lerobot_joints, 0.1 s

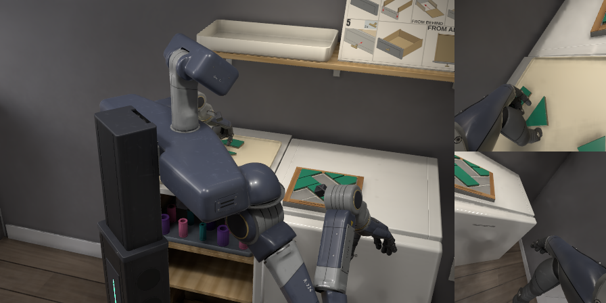R joints 78 54 -64 133 52 -101 30, 382 -270 947, 0 0 -100, 100 0 0, 96, tips 15 -12 123, 21 106 124, 4 106 125, -13 107 122, -28 104 102. L joints 94 79 -86 88 78 -56 1, 456 522 892, 0 1 -100, -99 -14 0, 34, tips 15 -13 124, 15 -80 125, 7 -44 74, -10 -40 66, -22 -39 59. Torso joints 515. Base. Camera -509 -1020 1808, 48 75 -46, 84 -54 1
{"right_j1.pos": 77.6, "right_j2.pos": 53.8, "right_j3.pos": -63.7, "right_j4.pos": 132.9, "right_j5.pos": 51.7, "right_j6.pos": -101.0, "right_j7.pos": 30.2, "right_grip.pos": 100, "right_thumb_x.pos": 14.9, "right_thumb_y.pos": -12.1, "right_thumb_z.pos": 123.1, "right_index_x.pos": 21.1, "right_index_y.pos": 105.7, "right_index_z.pos": 124.2, "right_middle_x.pos": 3.9, "right_middle_y.pos": 106.3, "right_middle_z.pos": 125.3, "right_ring_x.pos": -12.5, "right_ring_y.pos": 106.7, "right_ring_z.pos": 121.6, "right_little_x.pos": -28.2, "right_little_y.pos": 104.4, "right_little_z.pos": 102.2, "left_j1.pos": 93.8, "left_j2.pos": 79.4, "left_j3.pos": -86.2, "left_j4.pos": 87.5, "left_j5.pos": 78.0, "left_j6.pos": -56.1, "left_j7.pos": 1.3, "left_grip.pos": 35, "left_thumb_x.pos": 15.0, "left_thumb_y.pos": -13.0, "left_thumb_z.pos": 124.4, "left_index_x.pos": 15.0, "left_index_y.pos": -80.2, "left_index_z.pos": 125.3, "left_middle_x.pos": 6.6, "left_middle_y.pos": -43.8, "left_middle_z.pos": 73.8, "left_ring_x.pos": -9.8, "left_ring_y.pos": -40.1, "left_ring_z.pos": 66.0, "left_little_x.pos": -21.6, "left_little_y.pos": -39.5, "left_little_z.pos": 59.3, "t1.pos": 515.5, "forward.pos": 0.0, "left.pos": 0.0, "turn_left.pos": 0.0}

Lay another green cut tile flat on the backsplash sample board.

{"right_j1.pos": 77.6, "right_j2.pos": 53.8, "right_j3.pos": -63.7, "right_j4.pos": 132.9, "right_j5.pos": 51.7, "right_j6.pos": -100.9, "right_j7.pos": 30.2, "right_grip.pos": 100, "right_thumb_x.pos": 14.9, "right_thumb_y.pos": -12.0, "right_thumb_z.pos": 123.1, "right_index_x.pos": 21.1, "right_index_y.pos": 105.6, "right_index_z.pos": 124.3, "right_middle_x.pos": 3.9, "right_middle_y.pos": 106.3, "right_middle_z.pos": 125.3, "right_ring_x.pos": -12.6, "right_ring_y.pos": 106.7, "right_ring_z.pos": 121.6, "right_little_x.pos": -28.2, "right_little_y.pos": 104.3, "right_little_z.pos": 102.2, "left_j1.pos": 93.6, "left_j2.pos": 78.8, "left_j3.pos": -86.6, "left_j4.pos": 87.4, "left_j5.pos": 77.4, "left_j6.pos": -55.7, "left_j7.pos": 1.4, "left_grip.pos": 35, "left_thumb_x.pos": 14.9, "left_thumb_y.pos": -13.1, "left_thumb_z.pos": 124.4, "left_index_x.pos": 14.8, "left_index_y.pos": -80.4, "left_index_z.pos": 125.3, "left_middle_x.pos": 6.6, "left_middle_y.pos": -43.1, "left_middle_z.pos": 73.3, "left_ring_x.pos": -9.8, "left_ring_y.pos": -40.2, "left_ring_z.pos": 66.1, "left_little_x.pos": -21.4, "left_little_y.pos": -39.5, "left_little_z.pos": 59.3, "t1.pos": 515.4, "forward.pos": -0.1, "left.pos": 0.0, "turn_left.pos": 0.0}
